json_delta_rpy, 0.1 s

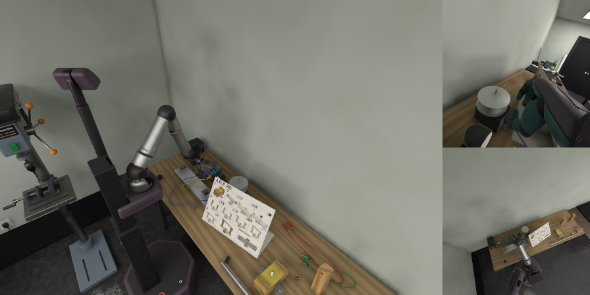R 533 -103 214, 44 -30 -85, 18 -90 41, 11, tips 17 29 107, 18 65 108, 6 44 74, -10 40 66, -22 39 60. Base. Camera -150 -1053 1229, 49 66 -57, 79 -62 -3

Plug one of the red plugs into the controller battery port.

{"arm": {"position": {"x": 10.4, "y": -8.9, "z": 12.5}, "rotation": {"roll": -1.8, "pitch": -1.3, "yaw": 3.1}}}
